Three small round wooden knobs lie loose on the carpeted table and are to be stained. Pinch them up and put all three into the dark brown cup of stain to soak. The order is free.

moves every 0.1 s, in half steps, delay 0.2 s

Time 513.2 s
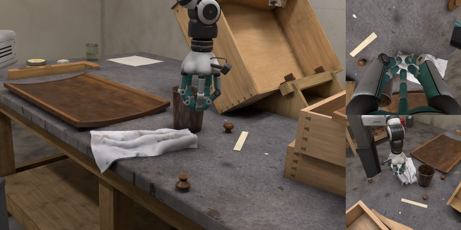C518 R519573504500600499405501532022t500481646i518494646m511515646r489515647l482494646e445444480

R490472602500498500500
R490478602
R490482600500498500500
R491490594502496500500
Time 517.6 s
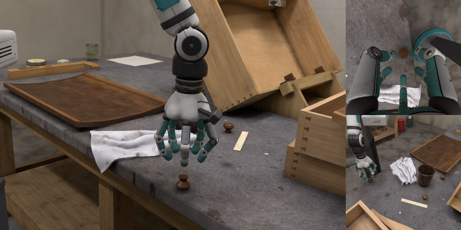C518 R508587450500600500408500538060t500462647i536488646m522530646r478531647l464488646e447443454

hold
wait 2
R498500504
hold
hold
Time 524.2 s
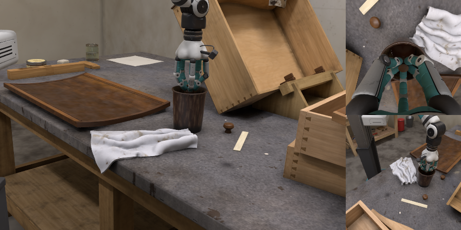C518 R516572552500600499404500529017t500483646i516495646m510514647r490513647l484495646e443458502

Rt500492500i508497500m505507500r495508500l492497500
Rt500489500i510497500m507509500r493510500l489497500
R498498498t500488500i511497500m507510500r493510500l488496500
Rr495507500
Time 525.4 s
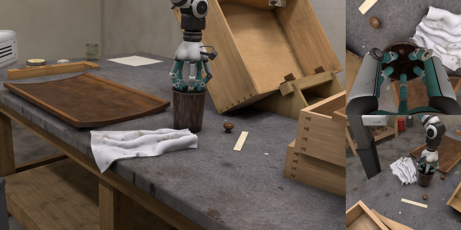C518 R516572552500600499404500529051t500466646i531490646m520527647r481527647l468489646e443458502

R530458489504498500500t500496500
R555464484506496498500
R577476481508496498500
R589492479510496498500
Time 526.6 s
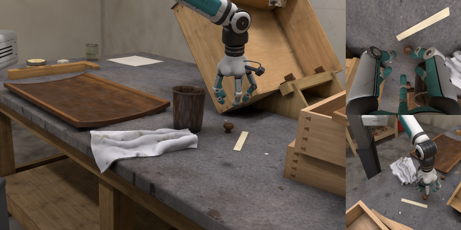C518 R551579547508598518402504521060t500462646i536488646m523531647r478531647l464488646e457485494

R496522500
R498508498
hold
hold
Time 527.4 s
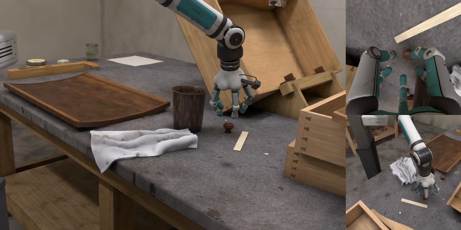C518 R550589547513597521402508520060t500462646i536488646m523531647r478531647l464488646e457487495

R500554498t500501500i499501500m499498500r501498500l501500500
R500542498500500498500t500505500i495502500m497495500r503496500l504501500
R498526498t500508500i492503500m495493500r505493500l507502500
R498510498t500510500i490503500m494492500r507491500l510503500
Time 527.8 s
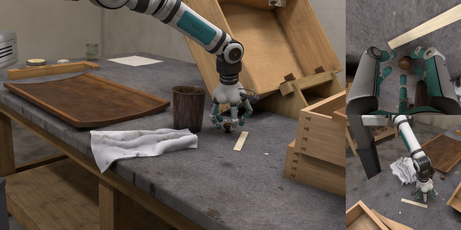C518 R550601547512597520402508521058t500463646i536489646m522530647r478530647l465488646e458498495

Rt500511500i489503500m493491500r507491500l511504500
Rt500511500i489503500m493491500r507491500l511504500
Rt500505500i495502500m496495500r504495500l504502500
Rt500504500i495502500m497496499r503496499l505501500
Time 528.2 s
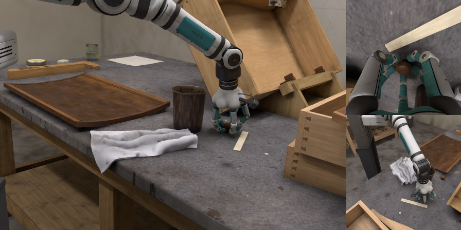C518 R550604547513597520403509521038t500473647i526492647m516522647r484521647l474491647e458501495

Rt500503499i496502498m497496498r503496498l504501498
R496490498t500507497i491503495m494492495r506492495l509503495
R496478498t500510495i487504493m491488493r509488493l513504493
R498460498t500498501i502499502m501501502r498502502l498499502
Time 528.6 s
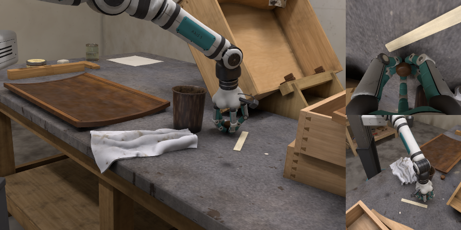C518 R550604547513597520403509521023t500480646i519494646m512516646r489515646l481494646e458501495

R498442498498498502500t500499501i502499501m501501501r499501501l497499502
R496426498496496504500t500503499i496501498m498496498r503496497l503501499
R494412500492494506500t500508496i491503495m494492494r506492494l509503495
R488404500490492508500t500505498i493502497m496494497r505494497l506502497
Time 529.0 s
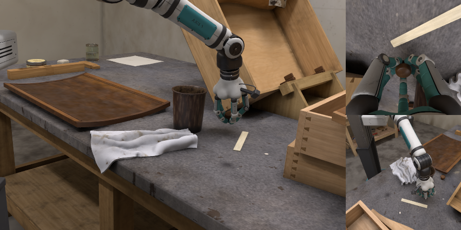C518 R550596547513597520402509520018t500482646i517495645m510514646r490513646l483494645e458494495

R476404501488490510500t500503498i496501498m497497498r503496498l503501498
R456414502488488510500t500502499i498501499m498498498r502497498l501500499
R436428506488486508500t500501500i499500500m499499499r501498499l500500501
R420448509488486506500t500501500r501499500l500500501
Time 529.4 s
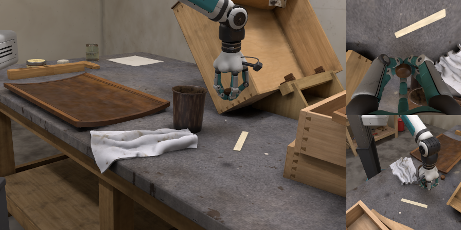C518 R548577547507599513401505514015t500484645i515495645m509512645r491512645l485495644e456484496

R409468513490488504500
R409486513490488504500i500501500m500499500
R415498513492490504500t500500499i501500500m501500500r501500499l499500499
R432510511494492504500m501501501l499500500
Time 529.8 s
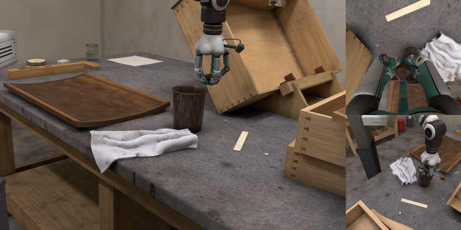C518 R529565550502600504400502503016t500483646i515495645m509513645r491513646l484495646e448464499

R454516506t500499500r500501500l498500500
R474514503498498500500t500500501r500500501l499500500
R488506500m499499499r500499500l501500500
Rm500500499r500499500l501500500
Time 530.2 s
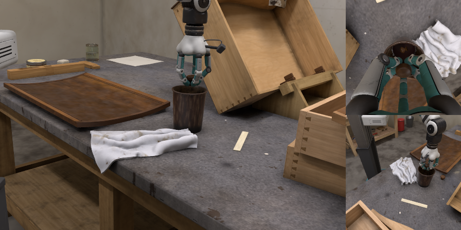C518 R516568552500600500400500498018t500482646i517495645m510514646r491513646l483495645e442456501

R498498498t500499499i501500500r499500499l500499500
Rm501501500r499501500l499499500
Rt500498500i502499500m501502500r499502500l498499500
Rt500498500m501502500r499502500
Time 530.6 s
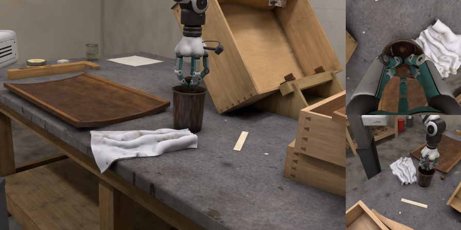C518 R516569552500600500400500497018t500482646i517495645m510514645r490513646l483494645e442456502

Rt500498500i502499500m501502500r499502500
Ri502499501m502502501r498503501l498500501
Rt500498501i502499501l498500501
Rm501502501l498500501
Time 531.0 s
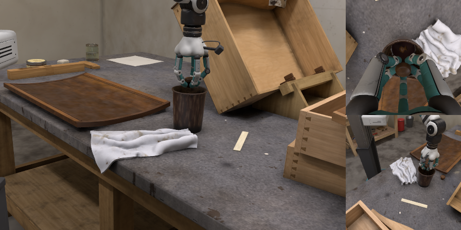C518 R516569552500600500400500497023t500479646i519494645m512516645r489515646l482494645e442456502

R498498498i502500501r499502500l498499501
R500508500t500496500i505499500m503504500r497504500l495498500
R502522500500500502500t500492500i508498500m505507500r495507500l492497500
R500522500t500492500i508497500l492498500
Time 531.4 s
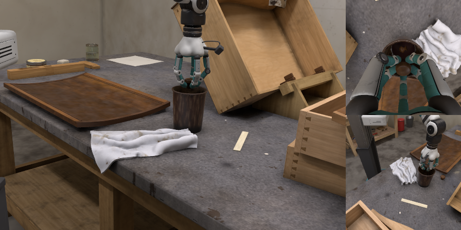C518 R516569552500600500400500497027t500478647i520493646m513518646r487517647l480493646e442456502

Rr497504500
Rr498502500
hold
hold
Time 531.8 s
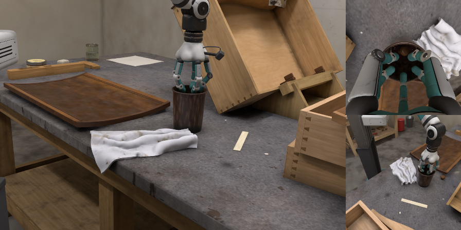C518 R516573552499600500400499497044t500469647i529491646m517524646r483524647l471491646e443459502

hold
hold
hold
hold
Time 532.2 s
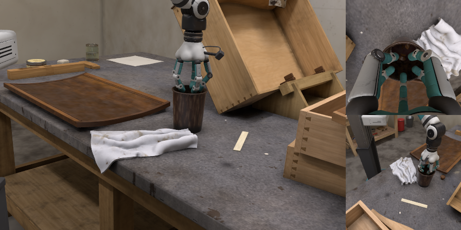C518 R516573552499600500400499497045t500469647i530490646m518524646r482525647l471491646e443459502

R498480504t500498500i501500500m501502500r499502500l498499500
R498464512500498500500t500495500i505499500m503505500r497504500l495498500
R495458536502494500500t500493500i506498500m504506500r496506500l494498500
R492464560502492500500t500495500i505498500l495498500
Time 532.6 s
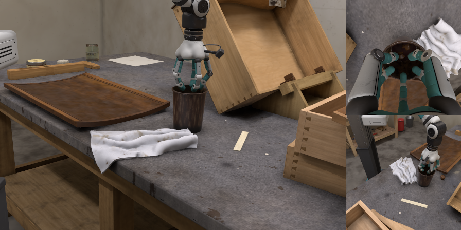C518 R516570553500600500400500497047t500468647i530490646m518525646r481526647l470490646e443459502

R489478584502490498500
R488494596502488498500
R486510600504486500500
R486524596506486500500
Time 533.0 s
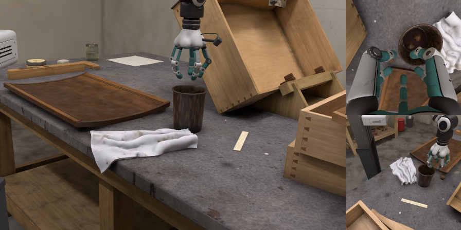C518 R515564568500600501400500490059t500462647i536488646m522530646r478531647l464488647e441461507

R485542583508486500500
R482560565512488500500
R481572531514492501500
R484572501514496501500
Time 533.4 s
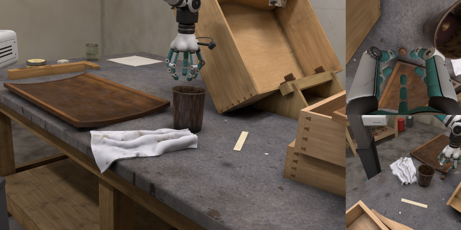C518 R512570587499600504402500481060t500462647i536488646m522531646r478531647l464488647e441480517

R488560490512498498500
R492542492
R496522496
R496508498
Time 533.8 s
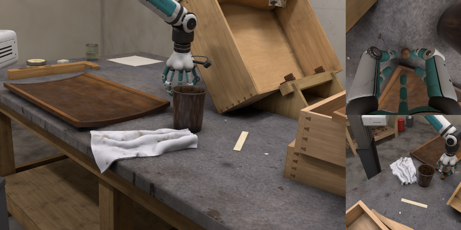C518 R509587591499599514403502477060t500462647i536488646m522531646r478531647l464488647e441484518

hold
R498496498
hold
hold
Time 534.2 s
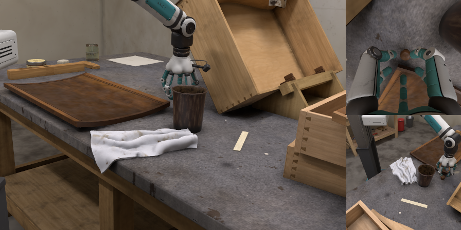C518 R509589591499599514403502477060t500462647i536488646m522531646r478531647l464488647e441485518

R498520498
R498542500500498502500
R496556500
R498554500t500502500i499501500m500499500r501498500l501501500
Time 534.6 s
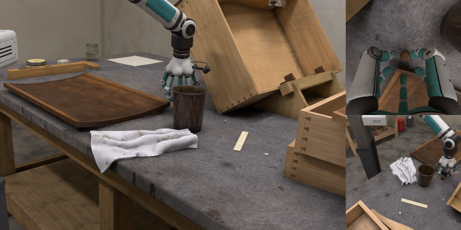C518 R509592591499599514403502477060t500462647i536488646m522531646r478531647l464488647e442487518

R498542500t500505500i495502500m498496500r503496500l505502500
R498526498t500508500i492503500m495493500r505493500l508503500
R496512498t500510500i490503500m494492500r505492500l510503500
R496506498t500511500i489503500m493491500r505491500l511503500
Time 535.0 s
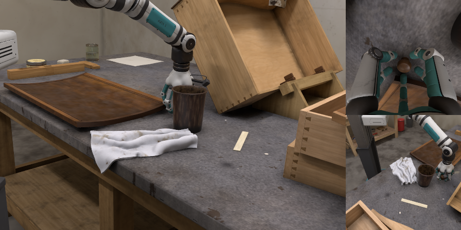C518 R509603591498599514403501476053t500465647i533489647m521529646r481528646l466489647e442499518

Rt500511500i489503500m493491500r505491500l511503500
Rt500503498i495501498m497496498r502496498l505502498
Rt500507497i490503496m494492496r506492496l510503496
Rt500510495i487505493m492489493r509489493l513505493
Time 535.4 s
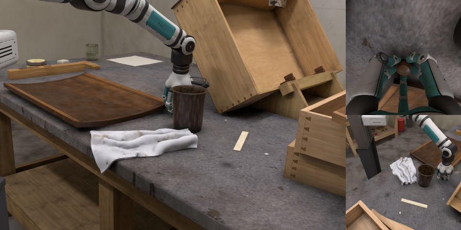C518 R509604591497599514403501476031t500477647i523493647m514520647r486519647l477492647e442501518

R498496498t500509497m493490495
Rr505493497
R498496498l507502497
hold
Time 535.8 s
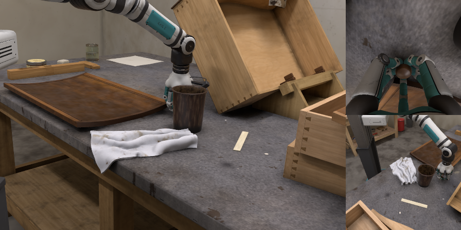C518 R509604591498599514403501476015t500484644i515495643m509513643r491512643l486496643e442500518

Rr504494496
R498496498l507502496
R498490498
R498478498i493502496
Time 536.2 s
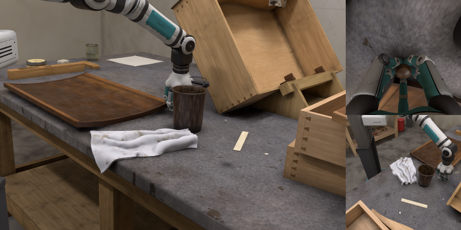C518 R509604591498599514403501476014t500484644i515495643m509512643r491512644l486495644e442500518

R500460496
R502440494
R504422490496500498500
R509410484492500498500
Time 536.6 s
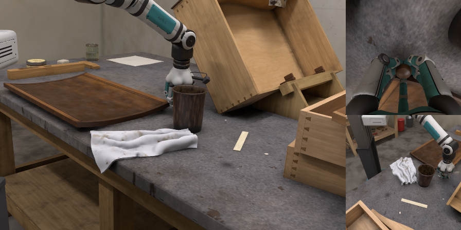C518 R509598591498599514403501476014t500484644i515495643m509512643r491512644l486495644e442496518

R511404476492498498500
R513406464490498498500
R514416450490500500500
R513432432490502500500
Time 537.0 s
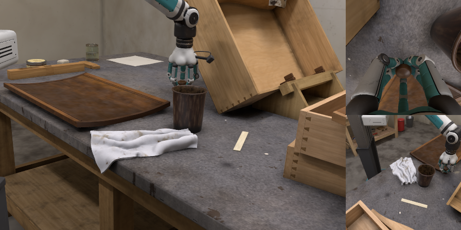C518 R512579587500600509403502475014t500484644i515495643m509512643r491512644l486495644e442482517

R509452416492502500500
R505470406494502500500
R503488406496504500500
R503498412496504500500
